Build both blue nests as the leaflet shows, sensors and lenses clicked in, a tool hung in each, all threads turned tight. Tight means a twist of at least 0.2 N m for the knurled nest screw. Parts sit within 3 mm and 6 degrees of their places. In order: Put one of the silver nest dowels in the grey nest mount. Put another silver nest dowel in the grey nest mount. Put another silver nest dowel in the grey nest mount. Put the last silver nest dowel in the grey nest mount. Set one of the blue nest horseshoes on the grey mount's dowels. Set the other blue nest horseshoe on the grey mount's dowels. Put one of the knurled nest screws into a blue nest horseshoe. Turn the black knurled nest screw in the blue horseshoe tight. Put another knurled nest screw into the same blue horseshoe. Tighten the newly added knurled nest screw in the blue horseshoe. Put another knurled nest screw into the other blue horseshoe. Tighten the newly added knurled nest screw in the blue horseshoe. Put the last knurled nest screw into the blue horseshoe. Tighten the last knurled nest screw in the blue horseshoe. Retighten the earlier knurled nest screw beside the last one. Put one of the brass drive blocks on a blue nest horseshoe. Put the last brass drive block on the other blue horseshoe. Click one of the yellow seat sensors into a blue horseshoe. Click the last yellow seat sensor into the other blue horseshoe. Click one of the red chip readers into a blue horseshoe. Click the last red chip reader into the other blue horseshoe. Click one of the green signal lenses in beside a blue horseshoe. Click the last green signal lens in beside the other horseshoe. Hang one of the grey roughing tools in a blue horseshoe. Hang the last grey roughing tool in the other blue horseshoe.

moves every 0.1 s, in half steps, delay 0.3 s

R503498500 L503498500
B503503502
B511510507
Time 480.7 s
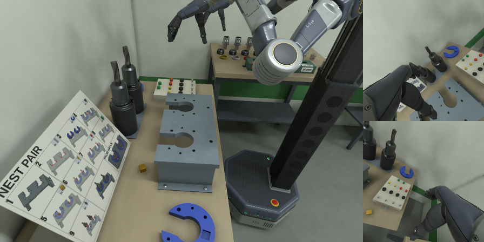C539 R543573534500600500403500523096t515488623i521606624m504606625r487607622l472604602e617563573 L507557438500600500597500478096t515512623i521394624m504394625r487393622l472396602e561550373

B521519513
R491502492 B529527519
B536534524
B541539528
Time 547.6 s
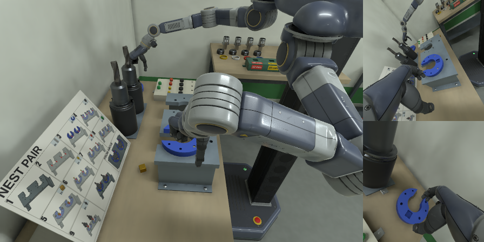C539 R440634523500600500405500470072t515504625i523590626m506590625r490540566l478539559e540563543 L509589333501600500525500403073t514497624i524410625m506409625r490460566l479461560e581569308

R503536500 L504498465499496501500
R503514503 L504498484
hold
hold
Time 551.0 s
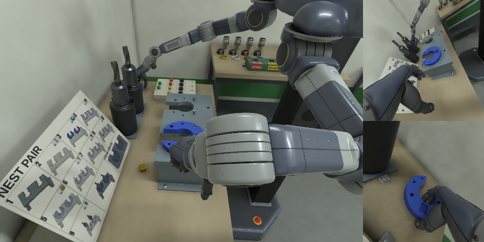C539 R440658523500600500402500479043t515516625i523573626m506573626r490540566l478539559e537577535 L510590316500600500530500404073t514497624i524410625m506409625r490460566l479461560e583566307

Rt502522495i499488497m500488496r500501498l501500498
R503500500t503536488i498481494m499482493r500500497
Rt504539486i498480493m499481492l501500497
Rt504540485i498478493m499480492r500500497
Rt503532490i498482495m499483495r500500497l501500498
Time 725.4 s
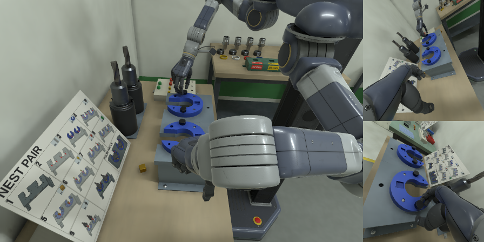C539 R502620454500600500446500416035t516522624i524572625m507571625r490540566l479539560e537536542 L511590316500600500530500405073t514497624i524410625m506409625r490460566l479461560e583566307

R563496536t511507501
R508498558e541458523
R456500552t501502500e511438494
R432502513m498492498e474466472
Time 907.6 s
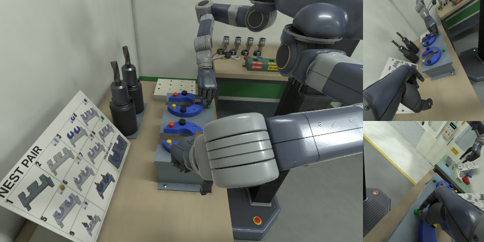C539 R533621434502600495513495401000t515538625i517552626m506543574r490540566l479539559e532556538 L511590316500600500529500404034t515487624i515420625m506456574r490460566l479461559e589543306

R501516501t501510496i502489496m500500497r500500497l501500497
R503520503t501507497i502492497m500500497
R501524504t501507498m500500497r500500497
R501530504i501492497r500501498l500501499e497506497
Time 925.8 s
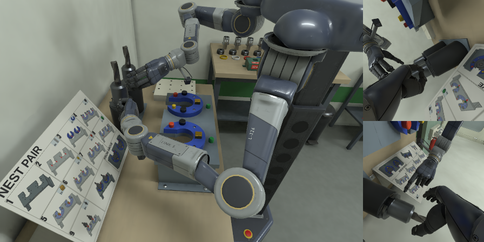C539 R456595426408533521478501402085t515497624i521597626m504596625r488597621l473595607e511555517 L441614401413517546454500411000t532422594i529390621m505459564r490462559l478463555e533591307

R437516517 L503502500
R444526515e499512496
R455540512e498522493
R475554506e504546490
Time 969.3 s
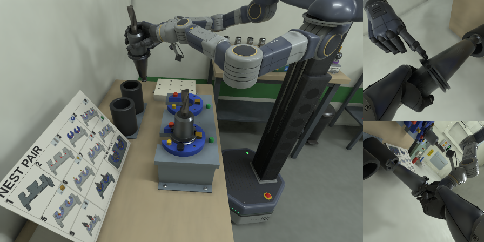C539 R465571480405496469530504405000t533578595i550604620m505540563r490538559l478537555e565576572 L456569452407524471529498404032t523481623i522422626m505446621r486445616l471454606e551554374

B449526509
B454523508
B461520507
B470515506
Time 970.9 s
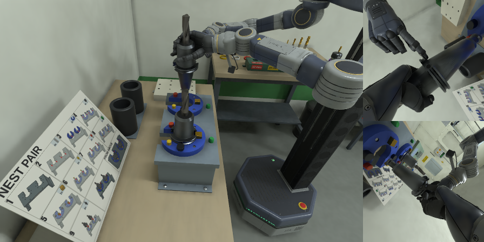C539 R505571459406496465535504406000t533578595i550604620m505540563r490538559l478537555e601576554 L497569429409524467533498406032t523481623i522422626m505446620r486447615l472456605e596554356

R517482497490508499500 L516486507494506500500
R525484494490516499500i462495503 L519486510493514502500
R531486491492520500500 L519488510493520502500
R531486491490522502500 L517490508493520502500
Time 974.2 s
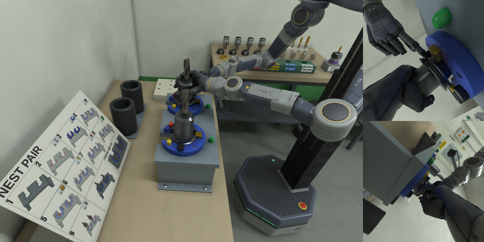C539 R513610460400496498502504400000t533578595i550605620m505540563r490538559l478537555e628613531 L498606434402519496503493400031t524482623i522422626m502450618r488450613l474459603e605581357

R518492490490508502500 L513494507503508491500
R520492491492506500500 L511492508503508491500
R518490490492506500500 L511490508507508490500r501507495l505503497
R513492490490502496500i470496501 L511488505511504483500r502509494l506504496
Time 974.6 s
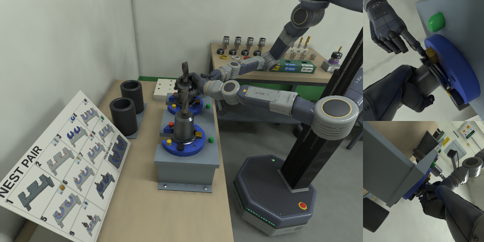C539 R515613459400497504496503400000t533578595i544604621m505540563r490538559l478537555e631615529 L498609434403523502497497400031t523482623i522422626m502450618r488450613l477460602e604577356

R510498493490500487500e447464549 L511486505517500477500r502509493l507505495
R506498497493500485500i475498500e430446563 L511484505519500474500r501509493l507506494
R503498497493498485500 L511482505519500474500m502507495r500510493
R503500497491498483500i483498499 L514480505521498476500m502508494l507504495
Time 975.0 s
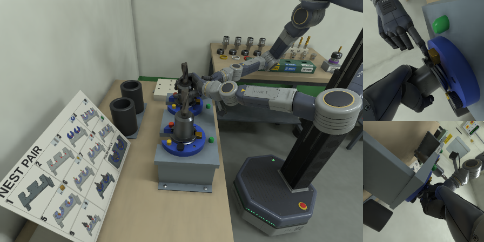C539 R516616459400501506494503400000t533578595i535604623m505540563r490538559l478537555e630614531 L498609434405530507494503400030t522481623i523423626m503450617r489450612l477461601e602573355

R506502500491500486500i485498499 L516480504522498477500
R511498505491500492500 L514480505517500483500l506503495
R519494510i491500499 Lr501507494l507504494
R523492514i493501499 Lr502508494l508504494
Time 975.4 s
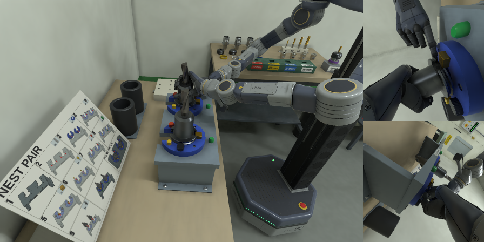C539 R515619459401516505495503400000t532578594i520603623m505540563r490538559l478537555e614599545 L498609434411544511497519402029t519483623i522428626m503451616r489455609l480466597e599564355

R524490515i495503498 Lr502508493
R522488518497498500500i503507498 L511484505506496494500
R517486519500496500500i512506499 L511486505504494496500
R517484519500496500500i512504500 L514488505503494497500
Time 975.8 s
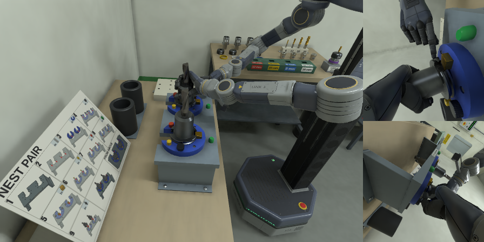C539 R519619462402517505495500400000t532578594i512604622m505540563r490538559l478537555e617598547 L498609434411545512497520402029t519484623i522429626m503451616r489457608l481468595e598563355

R517482519500496500500i509502500 L514490505503494500500
R517482522500496500500i506500500 L514492505501494501500
R516480521500496500500 L513494507499496501500
R513470521 L514498508497498503500
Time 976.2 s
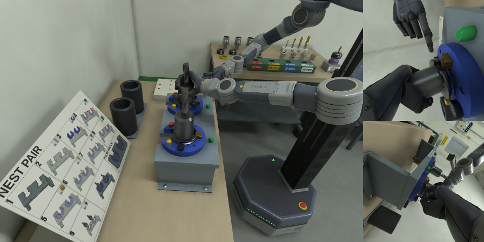C539 R521616466402518502498500400000t532578594i525610621m505540563r490538559l478537555e620595552 L498609434410544508500518402029t519484623i522429626m503451616r489457608l481468595e599566355

R509458522 L514500508496500507500
R508452524 L516504510493500510500
R506452523 L516508510489500512500
R506452523 L519512510488502513500
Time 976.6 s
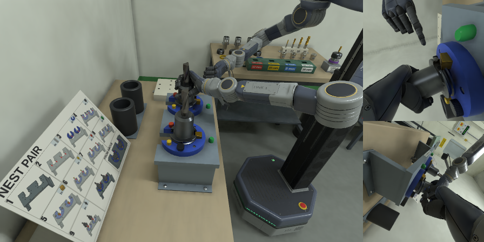C539 R523609471402518500500500400000t532578594i529610621m505540563r490538559l478537555e621588558 L498609434409541505501515401029t519484623i522429626m503452615r489457608l481468595e600568355

R506452523 L519516510488502513500
R506452523 L520520508488502513500t496467492i500511499
R506456520499502501500 L521522510488502516500t496467492i500511499
R506470511
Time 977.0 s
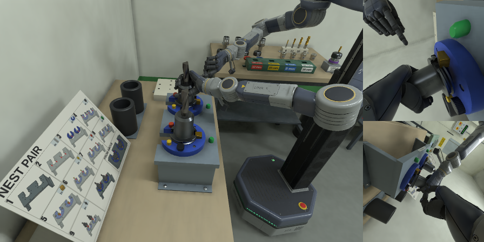C539 R524601475402518500500500400000t532578594i529610621m505540563r490538559l478537555e620580563 L498608434407537502501509400028t519483623i521427626m503452615r489457609l481468595e600570355

hold
L523522508494504509500
hold
hold
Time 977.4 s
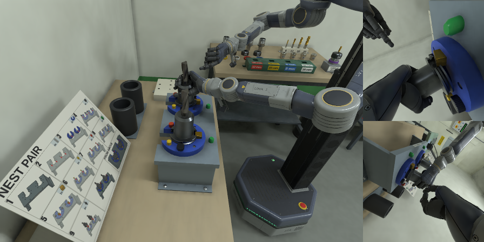C539 R524594479402518501499500400000t532578594i529610621m505540563r490538559l478537555e620571567 L498609434406533500502505400028t518482623i521426626m503452615r489456610l481469594e601573356

L526520508
hold
R506496500
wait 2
R506496500
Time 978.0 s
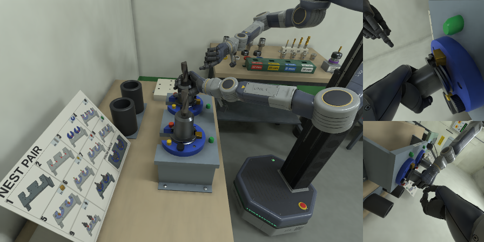C539 R524594479402517501499500400000t532578594i529610621m505540563r490538559l478537555e620571567 L497609434406533500502505400028t518482623i521426626m503452615r488456610l480469594e601573356

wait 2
L526518508494508509500
L526514508494510509500
L526512508494510509500
L526510508496510507500
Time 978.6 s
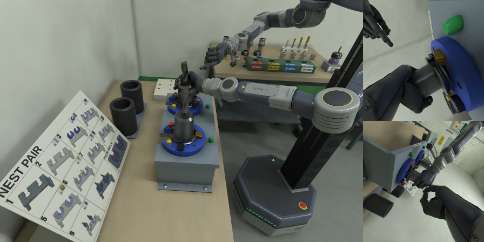C539 R524594479402517501499500400000t532578594i529610621m505540563r490538559l478537555e621571567 L497609434406533500502505400028t518482623i521426626m503452615r488456610l480469594e601573356

L524506507496512507500
hold
L524506504497504506500
L523506502499500504500
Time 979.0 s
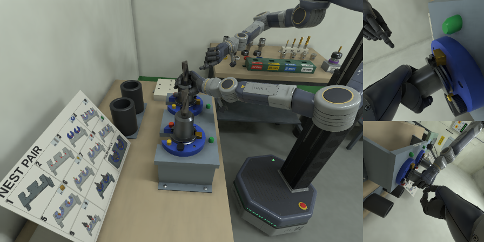C539 R524594479402517501499500400000t532578594i529610621m505540563r490538559l478537555e621571567 L498608435405532504497504400028t518482623i521426626m503452615r489456610l480469594e600570356

L523506502499498504500
L523506505499496504500
L523506505499496504500
L521506507497496503500
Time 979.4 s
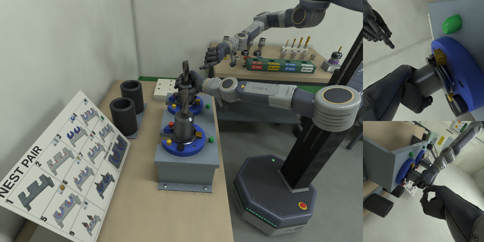C539 R524594479402517501499500400000t532578594i529610621m505540563r490538559l478537555e621571567 L498608435405532503498504400028t518482623i521426626m503452615r489456610l480470594e601572356

L521510507497500503500
L521512510
L521516510497506503500
L521518510
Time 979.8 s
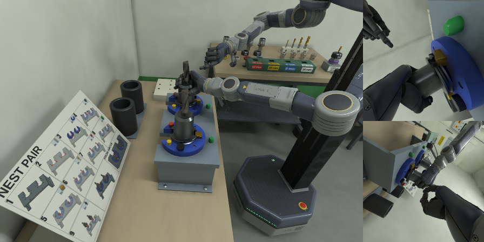C539 R524593479402517501499500400000t532578594i529610621m505540563r490538559l478537555e621571567 L498608434405531498504504400028t518482623i521426626m503452615r489456610l480469594e602575356

L523520508497506506500
L523522508
L523524508496504504500
hold
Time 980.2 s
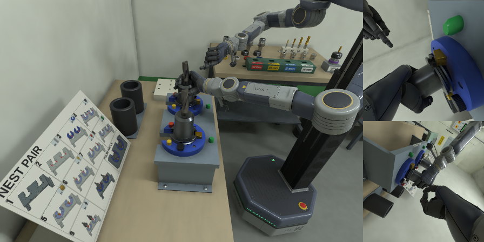C539 R524593479402517501499500400000t532578594i529610621m505540563r490538559l478537555e621571567 L498608434405532500502504400028t518482623i521426626m503452615r489456610l480469594e602574356

hold
hold
hold
L526518508496506507500
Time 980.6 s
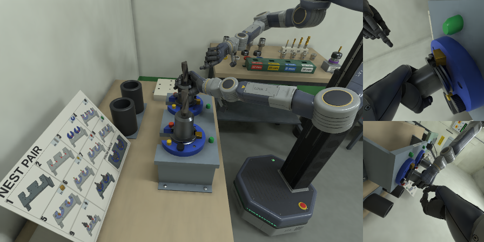C539 R524593479402517501499500400000t532578594i529610621m505540563r490538559l478537555e621571567 L497609434406533500501504400028t518482623i521426626m503452615r488456610l480469594e601573356

L526516508496510507500
L524512509496512507500
L524510507496512507500
L524506507496514507500
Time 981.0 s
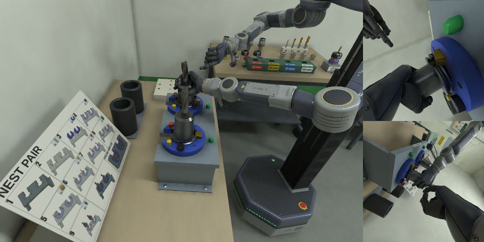C539 R524594479402517501499500400000t532578594i529610621m505540563r490538559l478537555e621571567 L498609434406533501500504400028t518482623i521426626m503452615r489456610l480469594e601572356

L524504507497512506500
L524506504499506507500
L523506502499500504500
L523506502499496504500
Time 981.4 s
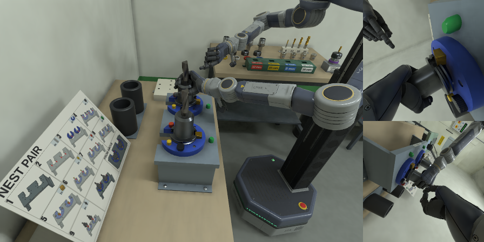C539 R524594479402517501499499400000t532578594i529610621m505540563r490538559l478537555e621571567 L498608435405532506495503400028t518482623i521426626m503452615r489457610l480470594e600569356

L521506504499494504500
L521506504499494504500
L521506507499494504500
L521510507
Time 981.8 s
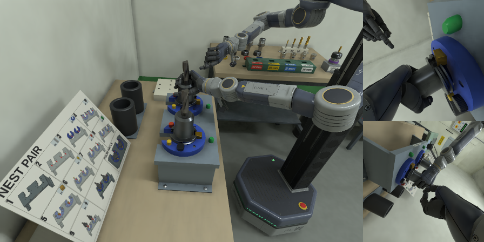C539 R524593479402517501499500400000t532578594i529610621m505540563r490538559l478537555e621571567 L498608435405531501500503400028t518482623i521426626m503452615r489457610l480470594e602574356

L521512510497504503500
L521516510497506503500
L521518510497506503500
L521522510497506503500
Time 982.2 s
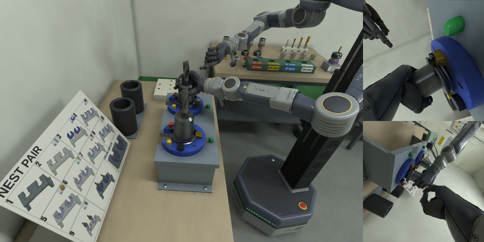C539 R524593479402517501499500400000t532578594i529610621m505540563r490538559l478537555e621571567 L498608434405531497504504400028t518482623i521426626m503452615r489457610l480470594e603576356

L521524510
L523524508496506504500
hold
hold
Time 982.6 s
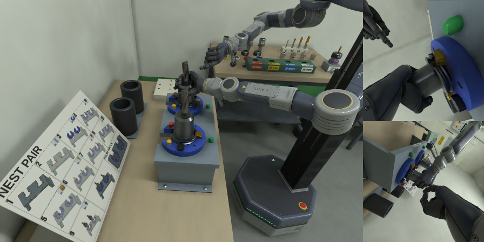C539 R524593479402517501499500400000t532578594i529610621m505540563r490538559l478537555e621571567 L498608434405532500502504400028t518482623i521426626m503452615r489456610l480469594e601574356

hold
hold
L526518508496508507500
L526514508496512507500
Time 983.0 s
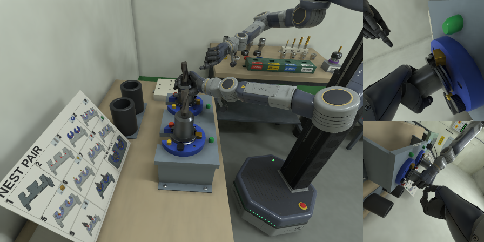C539 R524594479402517501499500400000t532578594i529610621m505540563r490538559l478537555e621571567 L497609434406533500501504400028t518482623i521426626m503452615r489456610l480469594e601573356

L524512509497512509500
L526510508497514509500
L526506505496516507500
L524506504497514506500
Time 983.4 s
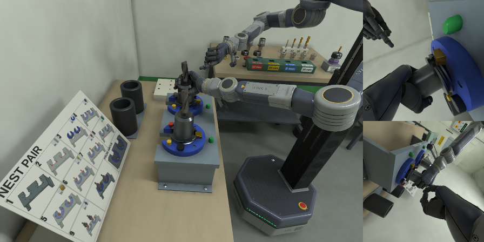C539 R524594479402517501499500400000t532578594i529610621m505540563r490538559l478537555e621571567 L497608435406533503498504400028t518482623i521426626m503452615r489457610l480470594e600571356

L524506504499506504500
L524506501499498504500
L523506502499494504500
L523506502499492504500
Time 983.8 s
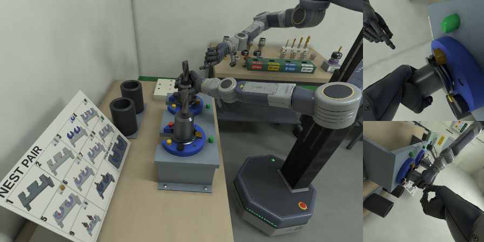C539 R524594479402518501499499400000t532578594i529610621m505540563r490538559l478537555e621571567 L498608436405531507494503400028t518482623i521426626m503452615r489457609l480470594e600569356

L523506505499490504500
L521508507497490503500
L520510508
L514504503501502501500
